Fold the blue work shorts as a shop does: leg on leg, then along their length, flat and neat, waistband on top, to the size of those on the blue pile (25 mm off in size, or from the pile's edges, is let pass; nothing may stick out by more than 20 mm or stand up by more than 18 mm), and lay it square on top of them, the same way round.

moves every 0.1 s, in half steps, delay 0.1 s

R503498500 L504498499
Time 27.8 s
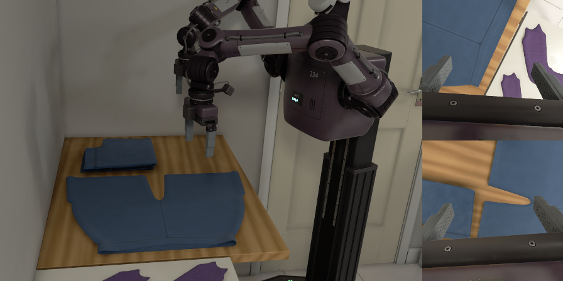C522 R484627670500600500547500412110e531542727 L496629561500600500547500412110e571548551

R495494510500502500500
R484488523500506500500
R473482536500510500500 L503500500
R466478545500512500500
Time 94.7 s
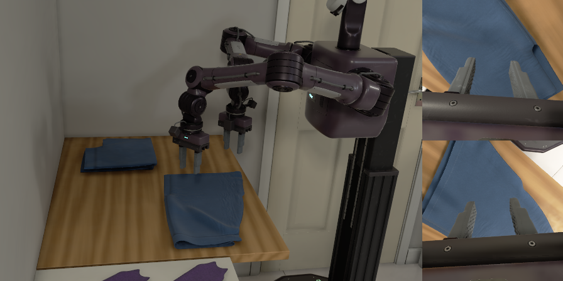C522 R527666648500600500577500437046e527584719 L490666603500600499423500563046e551573565

B502505486
B504510474
B506515462
B508520452
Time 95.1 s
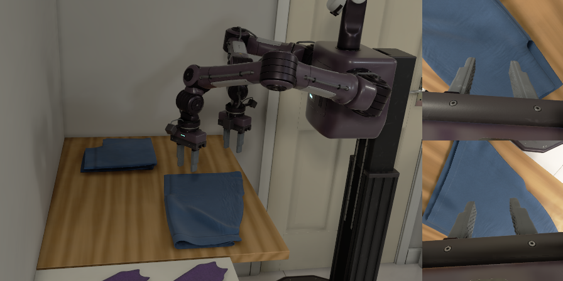C522 R526666651500600500574500432046e529584721 L487666608500600499426500567046e547574566

B509523443
B510526435
B512528429
B512529426
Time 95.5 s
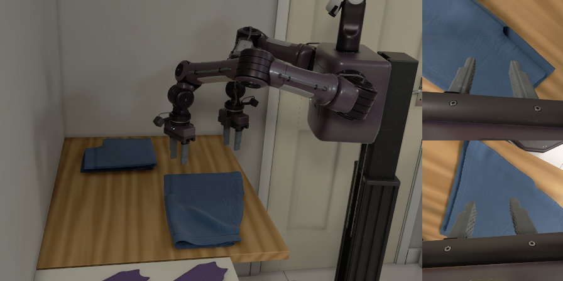C522 R526666658501600500560500420046e541584726 L480666623500600500440500580046e532574570

B513529425
B512529425
B512529427
B511527433
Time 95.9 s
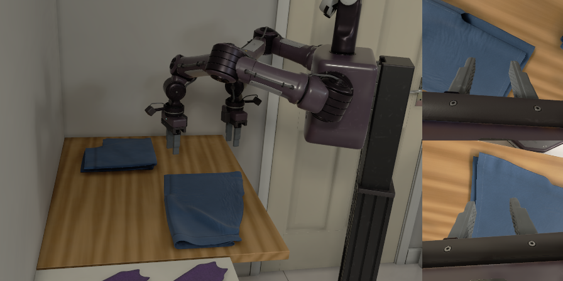C522 R527666667501600500540500408046e557584730 L474666643500600500460500592046e513574581

R503498497 B510524440
B508520448
B507517457
B505513468
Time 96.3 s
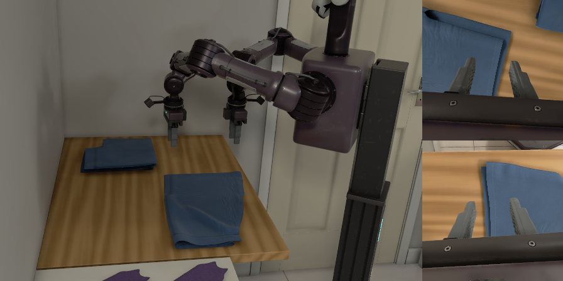C522 R530666673500600500522500402046e573584730 L473666661500600500478500598046e497573594

B503508480
B501503492
hold
hold
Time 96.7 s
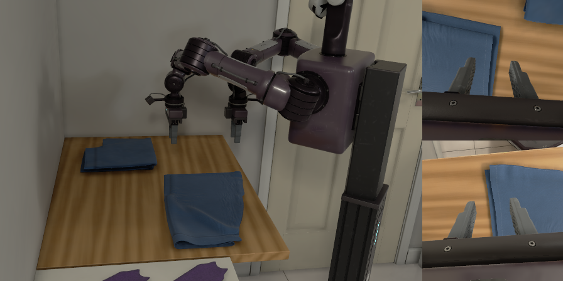C522 R530666675500600500518500402046e576584729 L473666664500600500482500598046e495573596

R501514499497500500503e500498500 L506514500497500500503 B500500499
R500528497e499492499 L507530499
R501540499497500500500e497496497 L510542499496502498500
R502546496494502500500e499514501 L511548498496502498500
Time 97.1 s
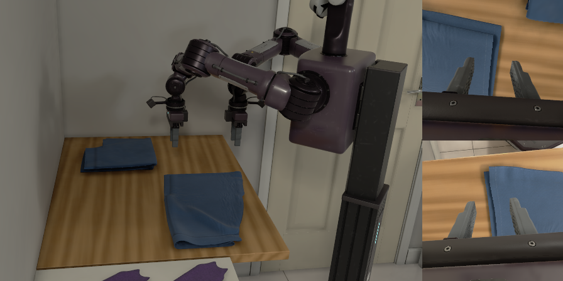C522 R530671675501600498518498402048e576583729 L474670665500600498482502598049e495575598

R502552496494502500500e498526504 L511552500494500500500
R502556496494500500500e496532501 L510558499494500500500
R500558497493500498500e497534503 L509560497493502498500
R500560497494500500500 L507560499
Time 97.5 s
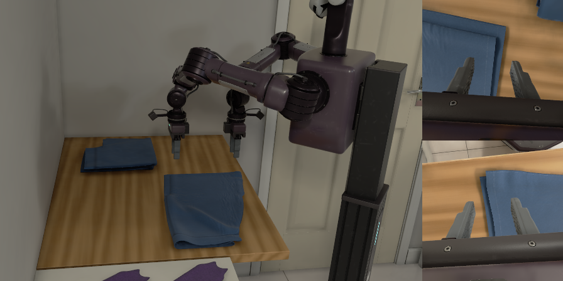C522 R530683674501600494517493402049e576587730 L476683665501600493483507598049e496582603

R501558499496500501500 L506558500497500500500
R504554499497500500500 L503554497497500500500
R501546499 L503546497497500500500
R501538499497500500500 L503538497
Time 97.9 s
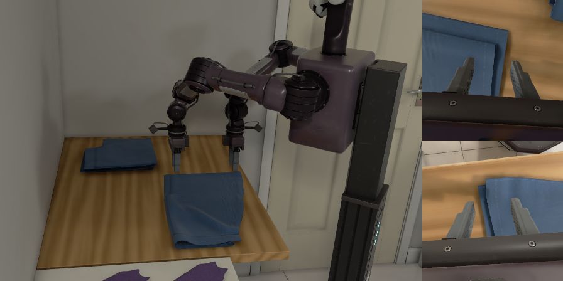C522 R530697674502600490517490402049e575596729 L477697665502599490483510598049e498592609

R501522499 L501520499
hold
L503498497
hold
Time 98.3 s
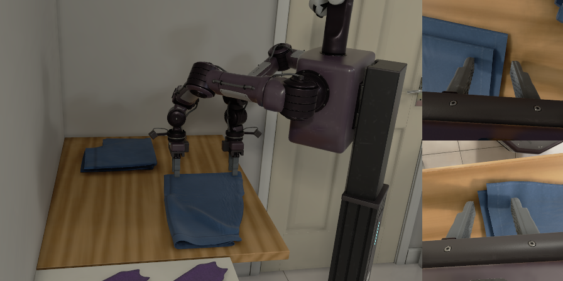C522 R530700674502599489517489402049e575598729 L477700665502599490483511598049e499594610

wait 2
L500498497
R499498499
hold
L502498496
hold
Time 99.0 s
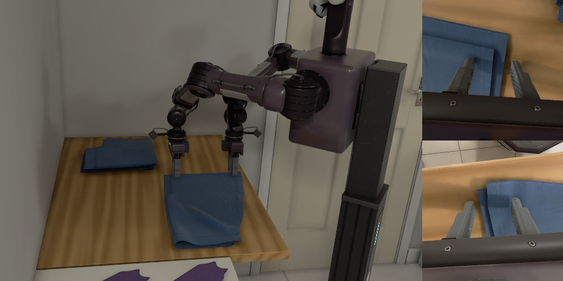C522 R530700674502599489517489402049e575598729 L477700665502599490483511598049e499594610

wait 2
R503502497 L502502496
R503504497 L502506496
R500504497 L502506496
R500504497 L501504499
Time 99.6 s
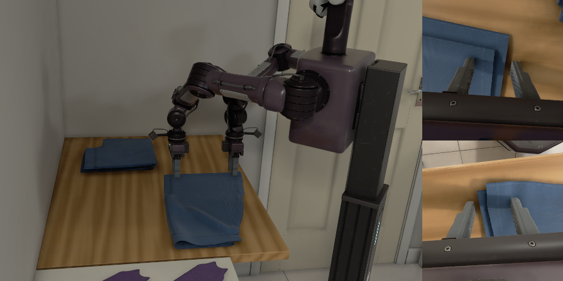C522 R530700674502599489517489402049e575599729 L477700665502599490483511598049e499594610

R503506497 L501504499
R503506497
R501504499 L503500497
R501504499 L503502497
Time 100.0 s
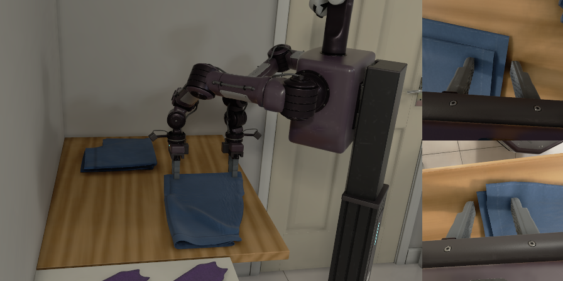C522 R530702674502599489517489402049e575599729 L477701665502599490483511598049e499595610

R501506499 L503504497
L502506496
hold
R501504499 L502506496
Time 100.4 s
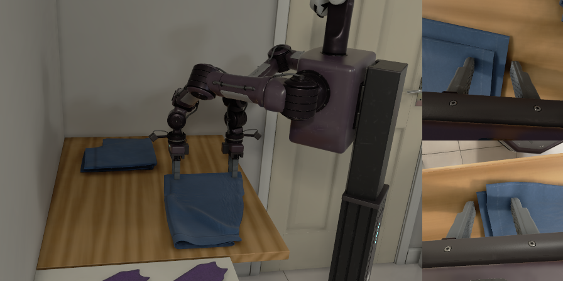C522 R530702674502599490517490402049e574600729 L477702665501600490483510598049e499596610

hold
hold
R502504496499500499495 L502506496497500500495
R503504494497500500500 L502506493496500498500
R502504493494500500490 L503506492496500498490
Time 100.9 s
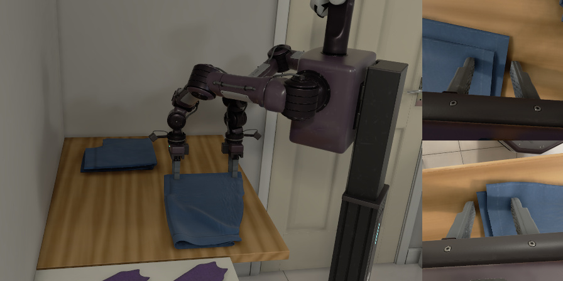C522 R530702674502599490517490402049e574600729 L477702665502599490483510598049e499596611

R502504490 L503506489494500500500
R503504489496500498485 L503506486494500500485
R505504485494500500500 L506504483493500498500
R505502485493500498494 L505504482493500498493
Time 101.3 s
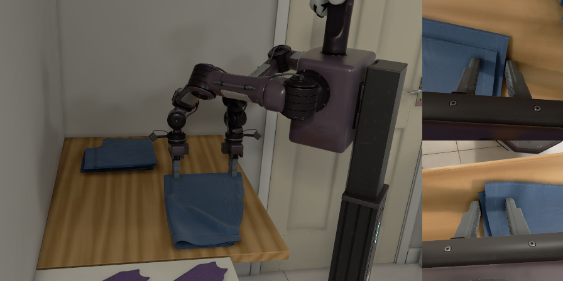C522 R530702674502599488517488402035e575600729 L477702664502599488483512598035e500596611

R506502483493500498500 L505504482
R503502486494500500494 L505504482494500500495
R503502486494500500500 L503504483493500498500
R505502487496500498495 L503504486494500497494
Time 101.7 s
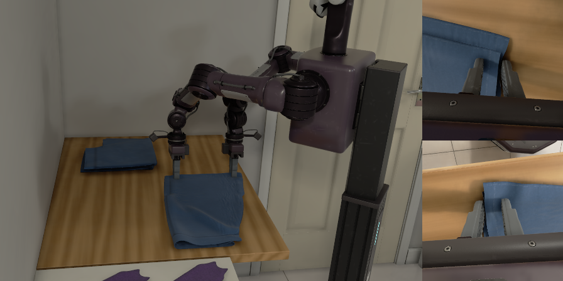C522 R530702672502599484517484403024e576601729 L477702663503599484483516597025e501596613

R503504489496500498500 L503504483494500500500
R503504489496500498494 L505504485494500500494
R502504487494500500500 L503504486
R503502489494500500494 L503504489496500498494
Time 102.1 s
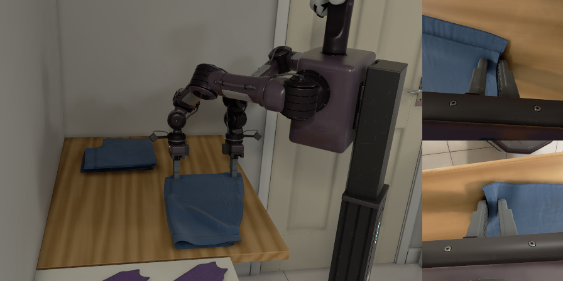C522 R531702670503598482517482403014e576601729 L477702661503598482484518597015e501596613

R503502489496500498500 L503504489
R502504493496500498495 L505506490497500500495
R502504496499500499495 L503506492497500500495
R501506499500500500495
